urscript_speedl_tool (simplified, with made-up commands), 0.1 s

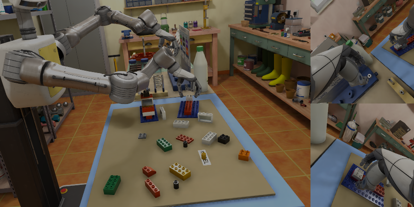R 127 455 1212, 0 100 1, 99 0 -16, 54, tips 13 16 134, 26 88 135, 7 86 135, -10 43 68. L 51 292 1446, 0 100 0, -99 0 17, 44, tips 14 -21 134, 26 -81 135, 7 -81 135, -11 -44 71. Base. Camera 520, -4 37 93, 100 9 0

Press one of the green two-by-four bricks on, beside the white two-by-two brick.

right: speedl(in_tool([-0.175, -0.060, -0.064, 0.00, -0.01, -0.42]), a=5)
right: rq_move(79)
right: set_thumb([-0.005, -0.030, 0.001])
right: set_index([0.000, 0.033, 0.000])
right: set_middle([0.000, 0.031, -0.003])
right: set_ring([0.000, 0.000, 0.000])
left: speedl(in_tool([0.000, 0.000, 0.000, 0.00, 0.00, 0.00]), a=5)
left: rq_move(147)
left: set_thumb([0.000, 0.000, 0.000])
left: set_index([0.000, 0.000, 0.000])
left: set_middle([0.000, 0.000, 0.000])
left: set_ring([0.000, 0.000, 0.000])
set_base([0.000, 0.000, 0.00])
